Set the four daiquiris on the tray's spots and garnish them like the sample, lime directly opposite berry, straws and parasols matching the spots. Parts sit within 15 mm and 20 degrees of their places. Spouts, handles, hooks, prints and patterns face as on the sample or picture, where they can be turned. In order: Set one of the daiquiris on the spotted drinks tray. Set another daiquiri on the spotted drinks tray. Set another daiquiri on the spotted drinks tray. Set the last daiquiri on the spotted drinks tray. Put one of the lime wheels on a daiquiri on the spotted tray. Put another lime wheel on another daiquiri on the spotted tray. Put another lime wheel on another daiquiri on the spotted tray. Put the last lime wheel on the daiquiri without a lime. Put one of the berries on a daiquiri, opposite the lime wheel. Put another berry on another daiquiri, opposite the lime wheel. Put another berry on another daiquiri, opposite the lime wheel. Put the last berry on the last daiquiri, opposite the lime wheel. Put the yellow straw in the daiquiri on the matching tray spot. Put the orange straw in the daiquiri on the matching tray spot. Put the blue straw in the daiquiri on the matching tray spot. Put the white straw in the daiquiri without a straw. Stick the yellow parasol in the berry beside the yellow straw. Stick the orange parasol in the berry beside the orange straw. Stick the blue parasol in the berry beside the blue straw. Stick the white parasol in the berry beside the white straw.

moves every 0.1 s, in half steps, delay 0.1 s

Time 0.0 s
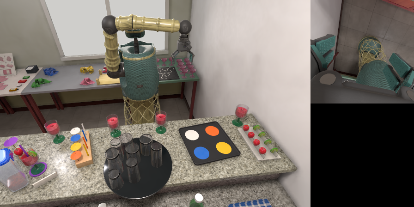C538 R546632542501600500401501489112e427573558

hold
R500496500
R500486500e500486500
R500472500e500470500
R502460501e500460500
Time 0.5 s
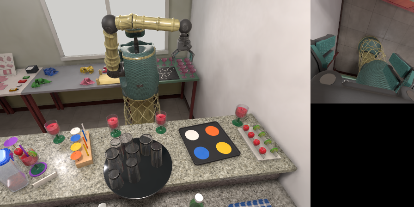C538 R546630542501600500401501489112e427572558

R501452503e501458503
R500450500e501458503
R500456500e500460500
R500460500e500460500
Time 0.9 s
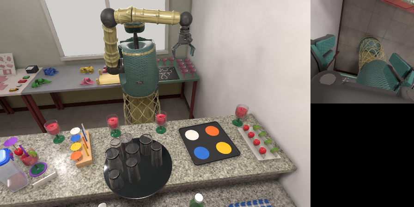C538 R546620542501600500401501489112e427563559

R500462500e500460500
R500460500e500460500
R499460502e500460500
R499462502e500460500
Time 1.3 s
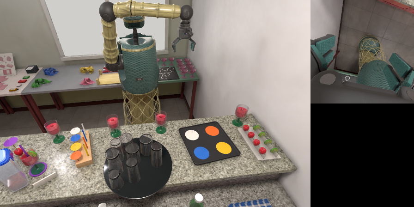C538 R546611542501600500401501489112e427554558

R500462500e500460500
R500460500e500460500
R502460501e500460500
R500466500e501460498
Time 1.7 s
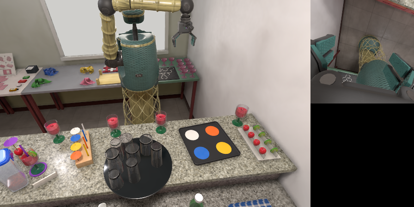C538 R546602542501600500401501489112e427545559

R500474500e500462496
R500486500
hold
hold
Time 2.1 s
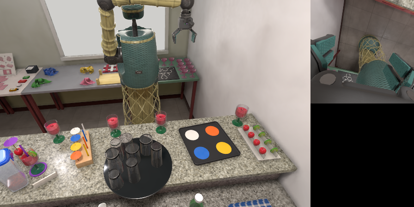C538 R546598542501600500401501489112e427537558

hold
hold
R496490491500500500484
R490486478
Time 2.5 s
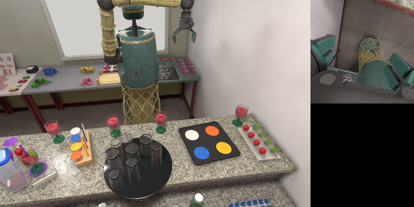C538 R546597542501600500401501489112e427538558

R479508457496498500500
R470534437494496499500e473510472
R466552425492494498500e465514462
R465562420489492498500e465516465
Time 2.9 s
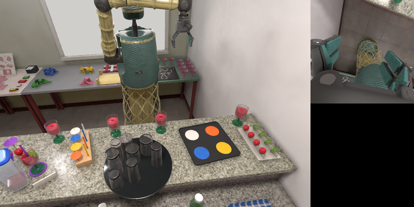C538 R541601531502600497401501487096e423539555

R465568420488492497500e467516466
R465566422488494497500e466516467
R464564424489494498500e469518467
R464568421489492498500e470520468
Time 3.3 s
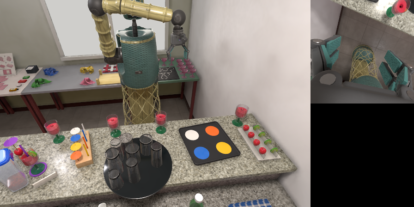C538 R533616514504599489402502482096e416543546

R466568421488492497500e472520469
R465566422488494497500e472522469
R465566422488494497500
R464566421488492497500
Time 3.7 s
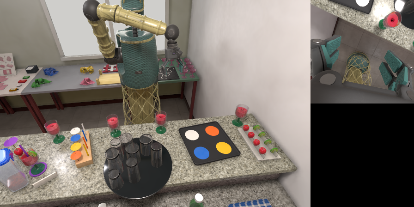C538 R525631496506598481403502476096e410548539

R464566421489492498500e476526466
R466568421489494498500e477530465
R466566421489494495500e479528469
R465568422488492497500e479528469
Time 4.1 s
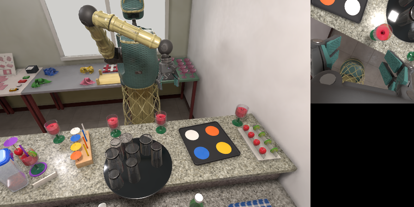C538 R517646478509596474404501471096e404554531

R465566422488492497500e482530468
R465566422488494497500e484532469
R469564427490494496500
R475560438492496498500
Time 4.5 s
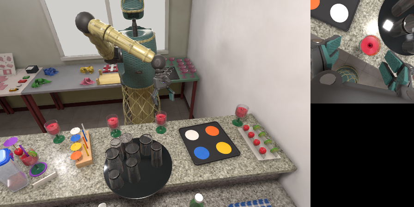C538 R509661461513593467406500465096e400561524

R481546458494498499500
R492532479
R497516493
hold
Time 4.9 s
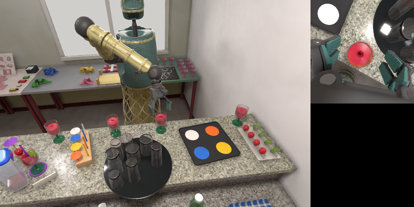C538 R506671453514592464407500464096e399566520

R500498500
hold
R500502500
R503514499e501510494
R504528498e507514488
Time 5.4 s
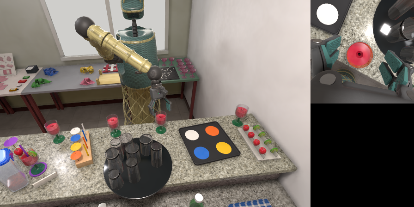C538 R506672453514592464407500464096e400566520

R502542497e513516487
R503552499e516516486
R501548503
R502532501
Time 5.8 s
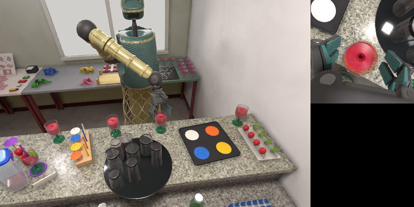C538 R506682453514592464407500464096e402570517

R500514500
hold
hold
hold
R500500500500500500467
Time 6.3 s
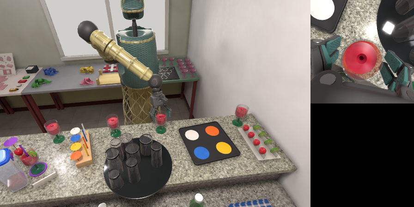C538 R506685453514592464407500464096e404571516

hold
hold
hold
hold
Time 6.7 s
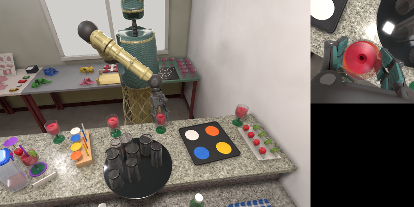C538 R506685453514592464407500464071e403571516

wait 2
R502500501e484518488
Re469536474
Re464542471
R500498500e466544472
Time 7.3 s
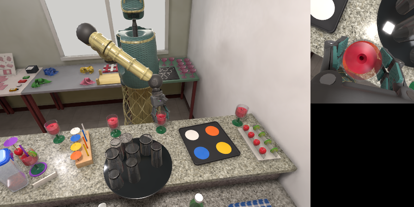C538 R506685453514592464407500464071e400575513

Re466546472
Re469544474
R500486500e478524486
R503472499e490502501
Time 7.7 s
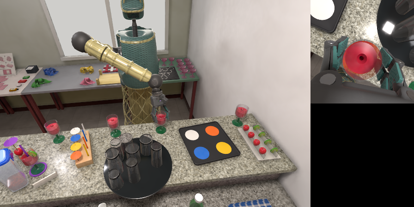C538 R506685453514592464407500464071e393584507

R522462502e511490505
R546458502e536490503
R574468498e561496500
R594484496e582506496
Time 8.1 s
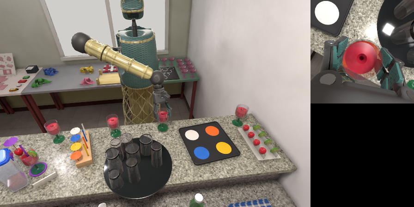C538 R511678452514592464407500464071e395584507

R599494495e590514494
R601496496e592518495
R600498498e593522498
R600498498e593524501
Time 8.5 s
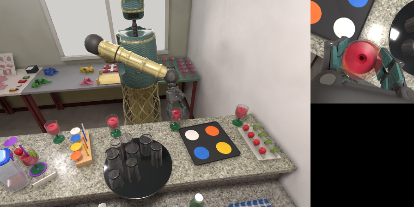C538 R532676451514592464407500464071e415587506

R601500496e593526505
R599498495e594530508
R598500497e594538508
R598498497e589548508
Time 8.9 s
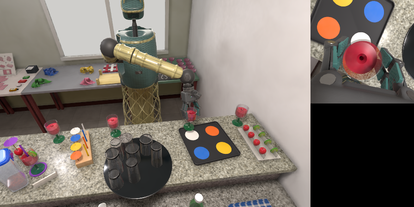C538 R554676450514593465407500464071e436593507

R598498497e594552511
R599500495e597548522
R592502495e593542529
R579506497e583542530
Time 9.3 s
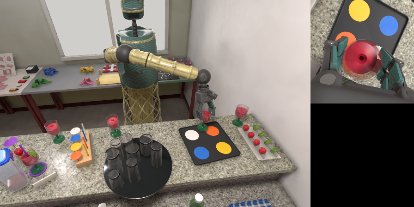C538 R576676448514593465407500464071e457604510

R555508498e560536520
R533512499e534534509
R513506498e514522499
R503502499
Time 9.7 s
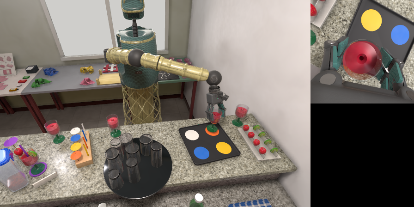C538 R589679448514592464407500464071e471613514

hold
hold
hold
hold
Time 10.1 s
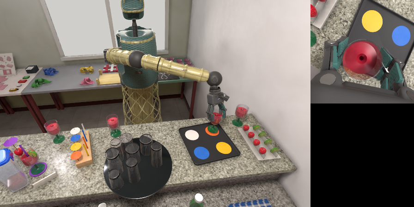C538 R590680448514592464407500464071e471615514

R496506500
R494516501
R497518501
R500512500
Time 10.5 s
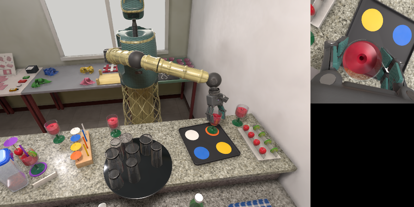C538 R589682448514592464407500464071e470615513

R499506502
hold
hold
hold
R500502500499500502525
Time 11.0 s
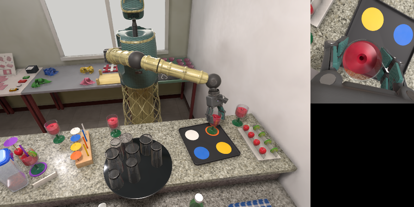C538 R589683448514592464407500464071e470616513

hold
hold
hold
R500496500
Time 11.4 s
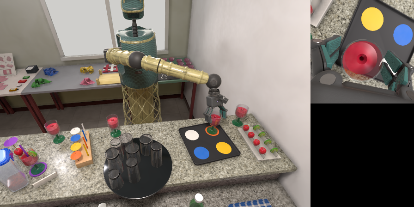C538 R589684448513592463407499464096e471616513

R500482500
R499466502
R494450501
R484442500e480474497
